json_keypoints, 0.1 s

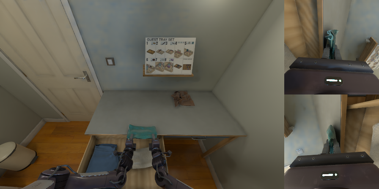R 460 -87 856, 92 6 -39, -39 0 -92, 11. L 459 81 856, 92 -7 -39, 39 0 92, 13. Base. Head 0 43. Camera 137 1 1618, 73 0 -68, 0 -100 0
{"right": {"points": [350.0, -93.9, 902.2, 466.5, -86.8, 870.2, 454.5, -86.8, 841.7]}, "left": {"points": [349.4, 90.3, 902.7, 465.8, 81.5, 870.5, 453.0, 81.5, 840.5]}, "base": [0.0, 0.0, 0.000], "head": [0.001, 0.750]}

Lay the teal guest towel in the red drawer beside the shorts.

{"right": {"points": [333.3, -99.8, 916.9, 447.7, -91.7, 879.3, 437.2, -91.8, 856.0]}, "left": {"points": [330.6, 84.4, 918.2, 444.9, 77.5, 880.1, 433.8, 77.4, 856.1]}, "base": [-0.1, 0.0, 0.000]}
